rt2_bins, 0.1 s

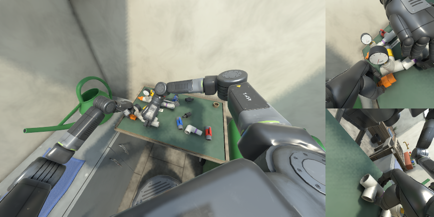R 443 -78 39, 23 25 -94, -74 68 0, 28, tips 15 25 124, 23 67 126, 6 68 125, -10 43 56, -22 42 51. L 531 19 40, 0 0 -100, -71 70 0, 6, tips 14 -31 124, 16 -59 125, 6 -45 62, -10 -43 56, -22 -41 51. Base. Head -20 49. Camera 67 -28 599, 61 -23 -76, -35 -94 0

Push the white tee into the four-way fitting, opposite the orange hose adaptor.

0 127 127 128 128 128 128 221 128 128 128 128 128 128 128 128 128 128 128 128 128 128 128 130 129 128 128 128 126 255 128 128 128 128 128 128 128 128 128 128 128 128 128 128 128 128 128 128 128 128
